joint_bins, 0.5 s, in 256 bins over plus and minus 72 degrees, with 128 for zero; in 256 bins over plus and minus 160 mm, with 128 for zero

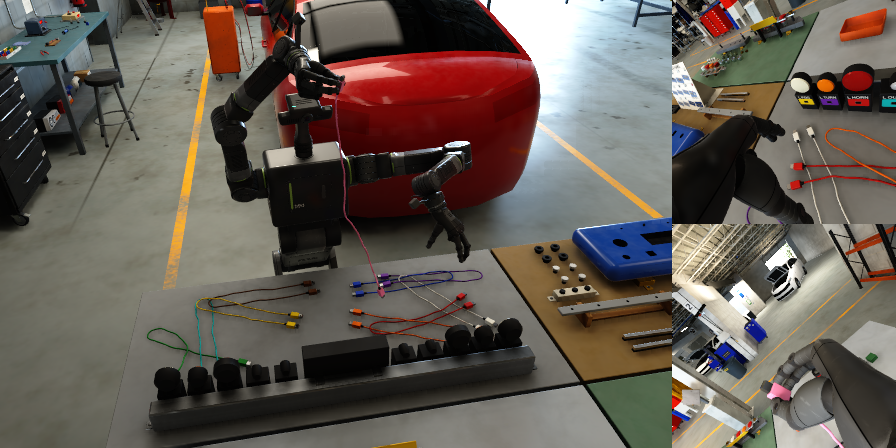R joints 153 6 -85 49 -96 72 -59, 480 21 801, 63 75 -21, 76 -65 -1, 12, tips 15 33 124, 23 60 125, 6 61 125, -10 43 55, -22 42 51. L joints 123 75 -108 122 -113 87 -92, 442 361 218, 8 -10 -99, -77 -64 0, 96, tips 15 12 123, 24 -105 124, 6 -106 125, -10 -40 66, -21 -39 60. Torso joints 303. Base. Camera 1654 -228 1191, -82 16 -55, 22 98 -3

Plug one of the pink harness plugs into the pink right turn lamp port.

128 129 128 128 128 128 128 0 128 128 128 128 128 128 128 128 128 128 128 128 128 128 128 128 127 128 128 128 128 128 255 128 128 128 128 128 128 128 128 128 128 128 128 128 128 128 128 124 103 122
